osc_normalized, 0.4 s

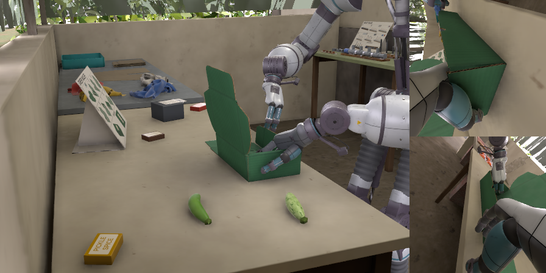R 370 -252 829, 23 -10 -97, 55 84 4, 62, tips 21 17 153, 30 99 154, 6 99 155. L 631 57 815, 82 -5 -57, 14 98 11, 4, tips 18 -46 151, 30 -71 153, 6 -71 153. Base. Camera 1411 1058 1285, -48 -83 -28, -86 51 -3

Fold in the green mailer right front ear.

[0.207, -0.005, -0.102, 0.012, -0.010, 0.014, -0.05, 0.000, 0.000, 0.000, 0.000, 0.000, 0.000, 0.000, 0.000, 0.000, 0.000, 0.000, 0.000, 0.000, 0.000, 0.000, 1.00, 0.000, 0.000, 0.000, 0.000, 0.000, 0.000, 0.000, 0.000, 0.000, 0.000, 0.000, 0.000]
